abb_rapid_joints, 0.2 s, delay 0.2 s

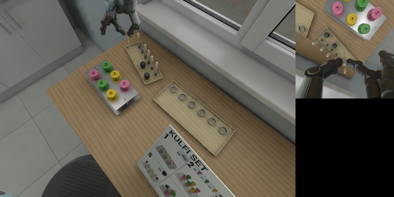R joints 18 46 7 85 -7 49 -95, 807 -180 241, 1 0 -100, 7 100 0, 7, tips 0 -17 176, 30 99 175, 0 14 178, -30 103 173. Torso joints 623. Base. Camera 304 -419 689, 42 13 -90, 26 -97 -2
MoveAbsJ [18.2,45.6,7.2,84.9,-6.6,49.3,-94.9], vmax, fine, tool0;
g_MoveTo 7.2;
Set_thumb [0.0,-17.0,175.5];
Set_index [30.3,99.3,174.7];
Set_middle [0.0,13.5,177.6];
Set_ring [-30.3,102.9,172.9];
Set_torso [623.1];
Set_base [0.0,0.0,0.0];

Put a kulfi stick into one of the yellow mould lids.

MoveAbsJ [19.1,36.2,7.8,104.1,-6.8,40.2,-93.6], vmax, fine, tool0;
g_MoveTo 0.0;
Set_thumb [0.0,-8.7,172.1];
Set_index [30.3,98.0,175.6];
Set_middle [0.0,-0.1,171.5];
Set_ring [-30.3,99.9,173.9];
Set_torso [624.6];
Set_base [0.1,0.0,0.0];
